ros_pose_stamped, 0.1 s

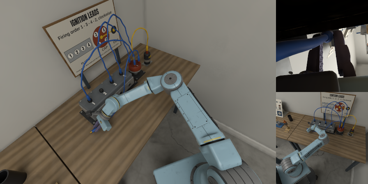R 487 454 16, -24 77 -60, -95 -30 0, 16. Base. Camera 123 258 711, 60 -13 -79, -29 -95 -6
pose: {position: {x: 0.4873, y: 0.4543, z: 0.0162}, orientation: {x: -0.720, y: 0.530, z: 0.361, w: 0.266}}
gripper: {position: 0.0158}
base: {forward: 0.0000, left: 0.0000, turn_left: 0.000}

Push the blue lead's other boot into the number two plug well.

pose: {position: {x: 0.4875, y: 0.4543, z: 0.0161}, orientation: {x: -0.719, y: 0.530, z: 0.361, w: 0.266}}
gripper: {position: 0.0000}
base: {forward: 0.0001, left: 0.0002, turn_left: 0.000}
